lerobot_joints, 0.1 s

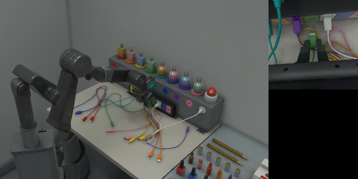R joints 54 34 79 0 42 1, 363 -531 55, 24 -34 -91, -82 -58 0, 15. Torso joints 333. Base. Camera -969 -167 1068, 81 -18 -55, -20 -98 2
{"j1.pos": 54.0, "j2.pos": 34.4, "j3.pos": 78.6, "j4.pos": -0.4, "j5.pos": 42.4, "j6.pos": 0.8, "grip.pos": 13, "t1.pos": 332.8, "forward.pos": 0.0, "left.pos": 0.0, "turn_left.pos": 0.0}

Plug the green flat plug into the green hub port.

{"j1.pos": 54.0, "j2.pos": 34.8, "j3.pos": 77.8, "j4.pos": -0.3, "j5.pos": 43.1, "j6.pos": 0.8, "grip.pos": 0, "t1.pos": 332.8, "forward.pos": 0.1, "left.pos": -0.1, "turn_left.pos": 0.0}
